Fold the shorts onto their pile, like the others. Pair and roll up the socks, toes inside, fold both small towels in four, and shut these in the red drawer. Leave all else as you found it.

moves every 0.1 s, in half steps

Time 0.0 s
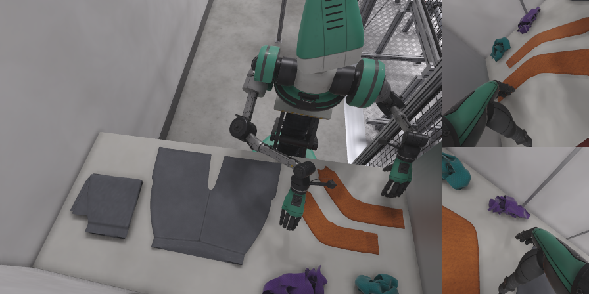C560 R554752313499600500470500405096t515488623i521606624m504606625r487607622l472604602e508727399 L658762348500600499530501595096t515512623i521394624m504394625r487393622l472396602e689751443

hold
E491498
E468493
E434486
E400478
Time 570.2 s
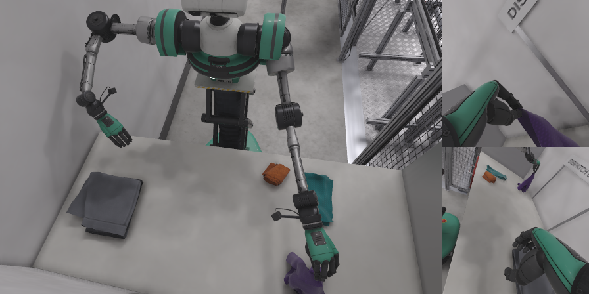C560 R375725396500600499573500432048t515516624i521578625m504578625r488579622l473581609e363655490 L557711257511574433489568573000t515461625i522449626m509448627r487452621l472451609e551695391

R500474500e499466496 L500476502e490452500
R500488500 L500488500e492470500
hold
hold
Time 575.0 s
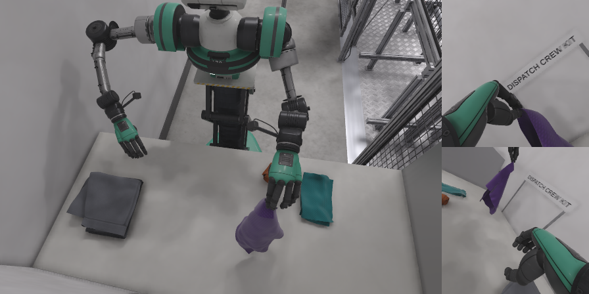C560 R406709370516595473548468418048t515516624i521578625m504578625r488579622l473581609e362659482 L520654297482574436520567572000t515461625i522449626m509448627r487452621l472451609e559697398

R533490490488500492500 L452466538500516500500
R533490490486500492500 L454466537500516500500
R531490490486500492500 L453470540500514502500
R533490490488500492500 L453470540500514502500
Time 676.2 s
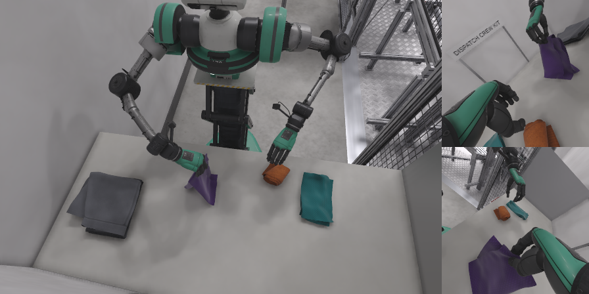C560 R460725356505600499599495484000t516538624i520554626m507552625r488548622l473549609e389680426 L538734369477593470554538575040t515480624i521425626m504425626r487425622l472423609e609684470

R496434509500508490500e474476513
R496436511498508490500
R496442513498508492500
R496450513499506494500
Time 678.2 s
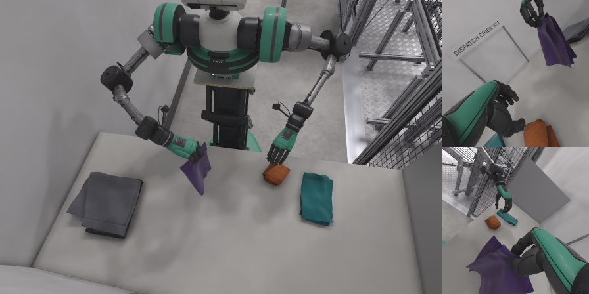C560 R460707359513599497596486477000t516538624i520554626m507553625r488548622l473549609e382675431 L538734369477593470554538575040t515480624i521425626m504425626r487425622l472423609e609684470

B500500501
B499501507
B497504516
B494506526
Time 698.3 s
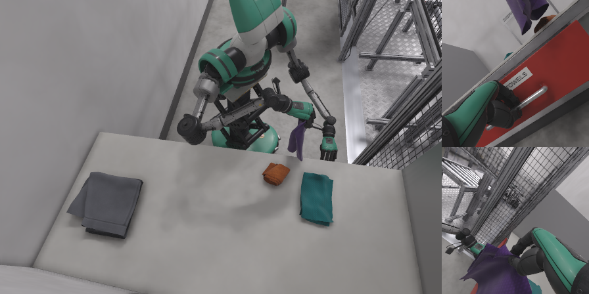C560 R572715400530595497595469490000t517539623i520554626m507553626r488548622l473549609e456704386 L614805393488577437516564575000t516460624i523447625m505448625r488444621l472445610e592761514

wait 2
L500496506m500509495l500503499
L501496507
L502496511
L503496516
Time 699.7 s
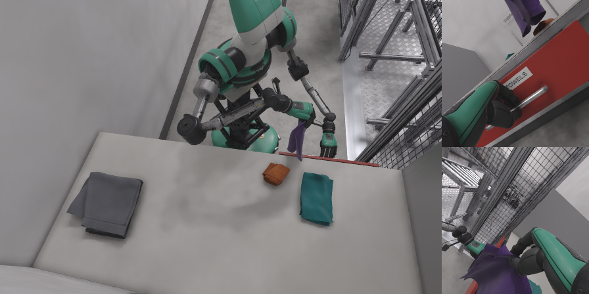C560 R572715400530595497595469490000t517539623i520554626m507553626r488548622l473549609e456704386 L615805400488576437516564575000t516460623i523447625m506448625r488444622l472445610e593762520

L502496514
L502496514
L502496514
L503496516
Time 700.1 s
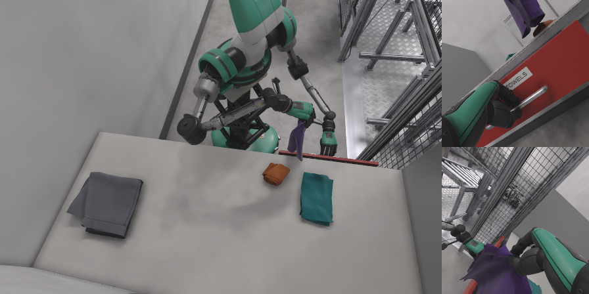C560 R572715400530595497595469490000t517539623i520554626m507553626r488548622l473549609e456704386 L615805402488576437516564575000t516460623i523447625m506448625r488444622l472445610e593762522

L503496516
L502496514
L502496514
L502496514
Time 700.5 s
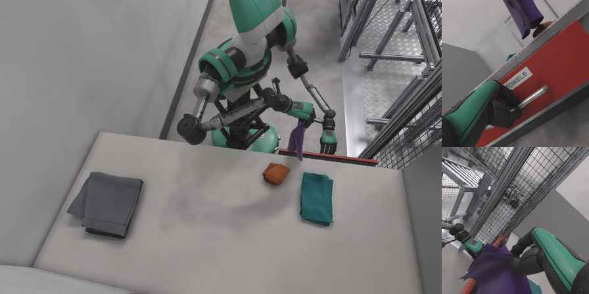C560 R572715400530595497595469490000t517539623i520554626m507553626r488548622l473549609e456704386 L616805405488576437516564575000t516460623i523447625m506448625r488444622l472445610e593763525

L503496516
L503496516
L502494514
L502494514
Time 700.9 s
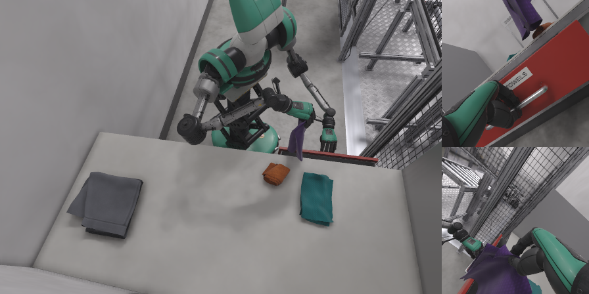C560 R572715400530595497595469490000t517539623i520554626m507553626r488548622l473549609e456704386 L616805407488577437516564575000t516460623i523447625m506448625r488444622l472445609e593763527

L503496513
L502496514
L503494516
L503494516
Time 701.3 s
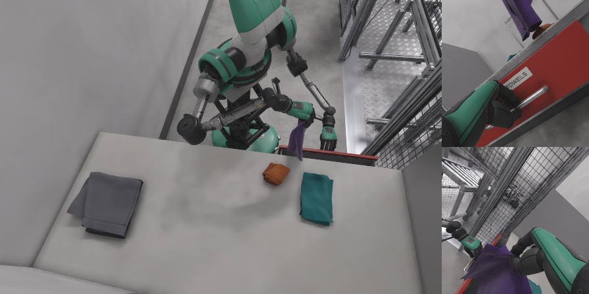C560 R572715400530595497595469490000t517539623i520554626m507553626r488548622l473549609e456704386 L617805410488577437516564575000t516460623i523447625m506448625r488444622l472445609e593763529

L502494514
L503494513
L502494514
L503494516
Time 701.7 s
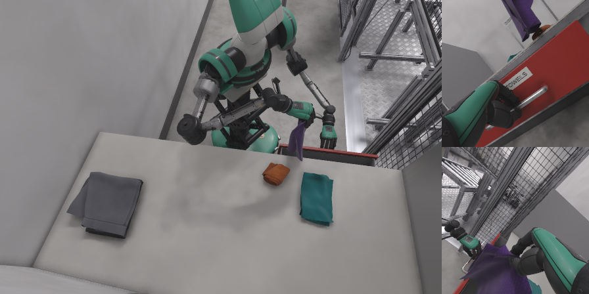C560 R572715400530595497595469490000t517539623i520554626m507553626r488548622l473549609e456704386 L617805412488577437516564575000t516460623i523447625m506448625r488444622l472445609e593763532

L503494516
L503494513
L503494513
L503494516
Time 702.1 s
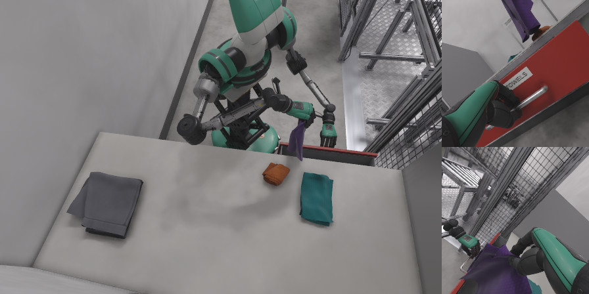C560 R572715400530595497595469490000t517539623i520554626m507553626r488548622l473549609e456704386 L618805414488577437516564575000t516460623i523447625m506448625r488444622l472445609e593763534

L503494516
L503494516
L503494513
L503494513
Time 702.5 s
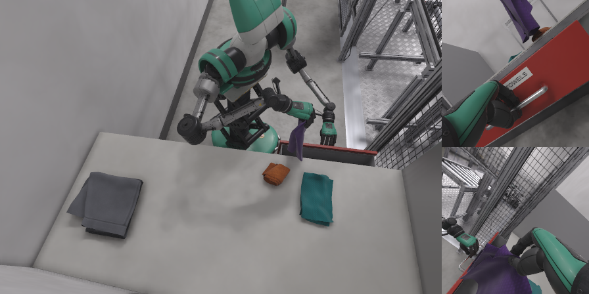C560 R572715400530595497595469490000t517539623i520554626m507553626r488548622l473549609e456704386 L618805417488576437516564575000t516460623i523447625m506448625r488444621l472445609e592763536

L505494515
L503494516
L503494516
L503494516
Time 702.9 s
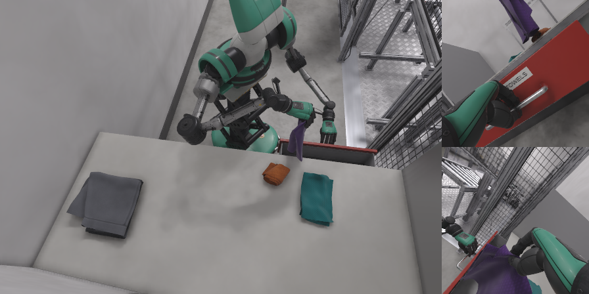C560 R572715400530595497595469490000t517539623i520554626m507553626r488548622l473549609e456704386 L619805420488577437516564575000t516460623i523447625m506448625r488444622l472445609e592763538

L505494515
L505494515
L505494515
L505494515
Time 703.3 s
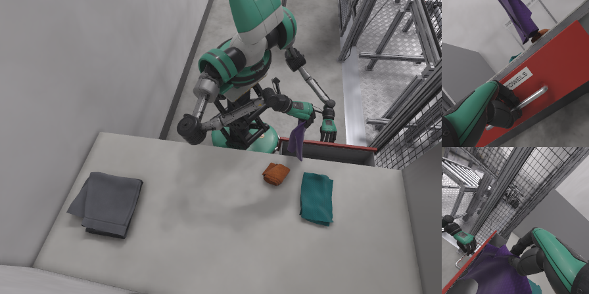C560 R572715400530595497595469490000t517539623i520554626m507553626r488548622l473549609e456704386 L619805422488577437516564575000t516460623i523447625m506448625r488444621l472445609e592763540

L505494515
L505494515
L505494515
L505494515
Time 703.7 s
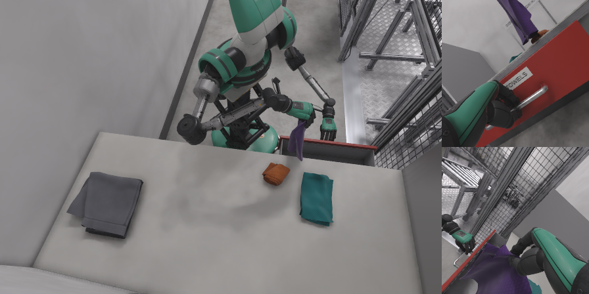C560 R572715400530595497595469490000t517539623i520554626m507553626r488548622l473549609e456704386 L620805424488577437516564575000t516460623i523447625m506448625r488444621l472445609e592763542

L505494515
L505494515
L505494515
L505494515
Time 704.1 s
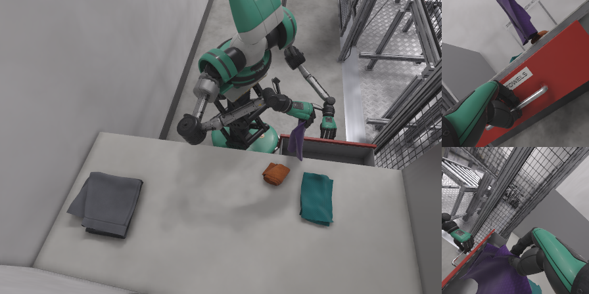C560 R572715400530595497595469490000t517539623i520554626m507553626r488548622l473549609e456704386 L620805427488577437516564575000t516460623i523447625m506448625r488444621l472445609e592762544

L505494515
L505494515
L505494515
L505494515
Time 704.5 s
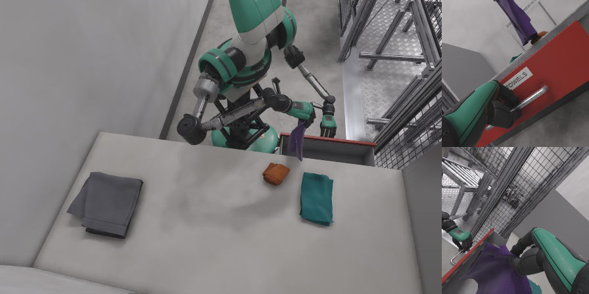C560 R572715400530595497595469490000t517539623i520554626m507553626r488548622l473549609e456704386 L621805429488577437516564575000t516460623i523447625m506448625r488444621l472445609e591762546

L505494515
L505494515
L505494515
L505494515
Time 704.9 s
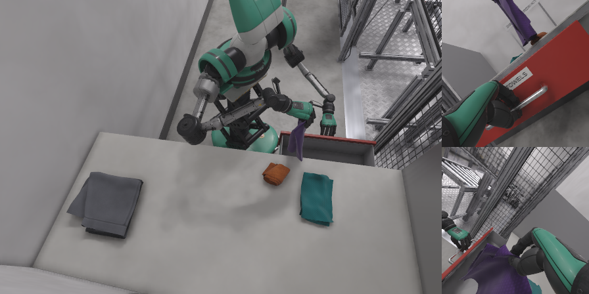C560 R572715400530595497595469490000t517539623i520554626m507553626r488548622l473549609e456704386 L621805432488577437516564575000t516460623i523447625m506448625r488444621l472445609e591762547

L505494515
L506494516
L506494516
L505494515
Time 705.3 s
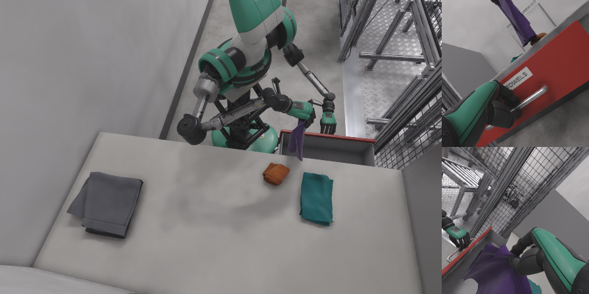C560 R572715400530595497595469490000t517539623i520554626m507553626r488548622l473549609e456704386 L622805434488577437516564575000t516460623i523447625m506448625r488444621l472445609e591762549

L505494515
L505494515
L505494515
L505494515
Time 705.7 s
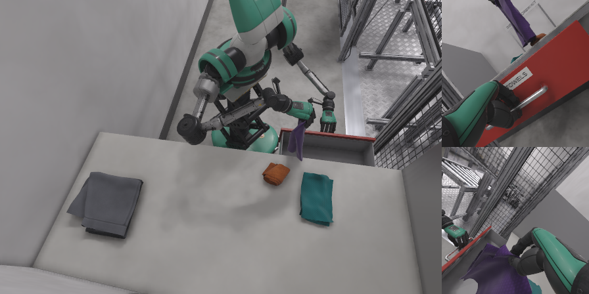C560 R572715400530595497595469490000t517539623i520554626m507553626r488548622l473549609e456704386 L622805437488577437516564575000t516460623i523447625m506448625r488444621l472445609e590761551

L505494515
L505494515
L505494515
L505494515
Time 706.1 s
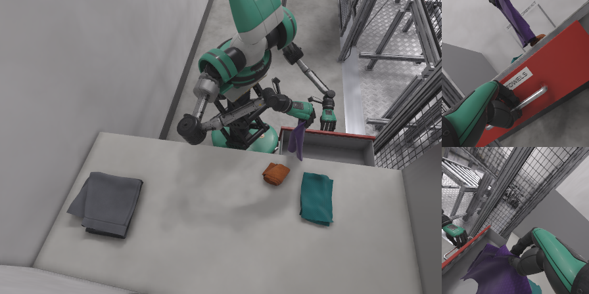C560 R572715400530595497595469490000t517539623i520554626m507553626r488548622l473549609e456704386 L623805439488576437516564575000t516460623i523447625m506448625r488444621l472445609e590761553

L506494516
L506494516
L505494515
L505494512
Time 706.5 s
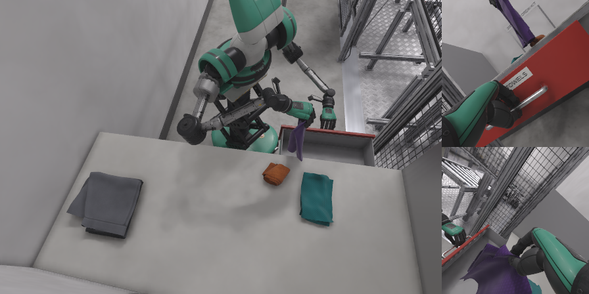C560 R572715400530595497595469490000t517539623i520554626m507553626r488548622l473549609e456704386 L623805442488577437516564575000t516460623i523447625m506448625r488444621l472445609e589761555

L504494510
L504494507
hold
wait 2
L504494505
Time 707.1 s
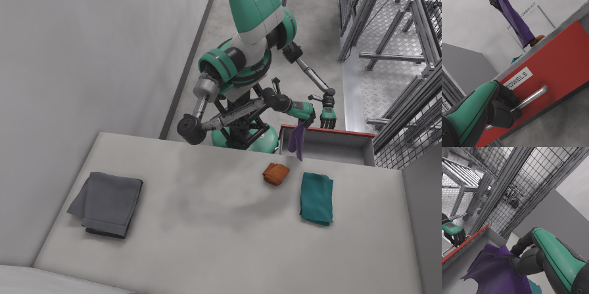C560 R572715400530595497595469490000t517539623i520554626m507553626r488548622l473549609e456704386 L623805443488577437516564575000t516460623i523447625m506448625r488444621l473445609e589760555

L504494507
L504494510
L505494512
L506494513
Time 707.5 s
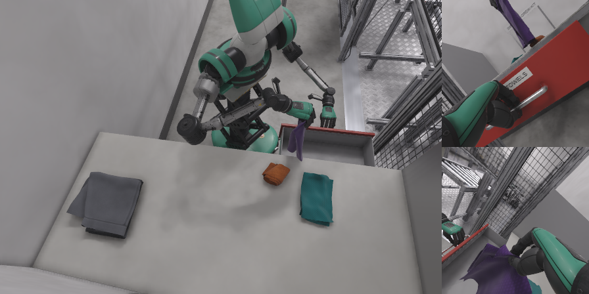C560 R572715400530595497595469490000t517539623i520554626m507553626r488548622l473549609e456704386 L624805444488577437516564575000t516460623i523447625m506448625r488444621l473445609e589760556

L505494515
L505494515
L505494515
L505494515
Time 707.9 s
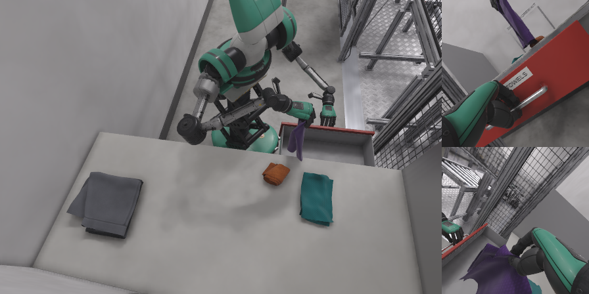C560 R572715400530595497595469490000t517539623i520554626m507553626r488548622l473549609e456704386 L624805447488577437516564575000t516460623i523447625m506448625r488444621l473445609e588760558

L505494515
L506494513
L506494513
L505494515
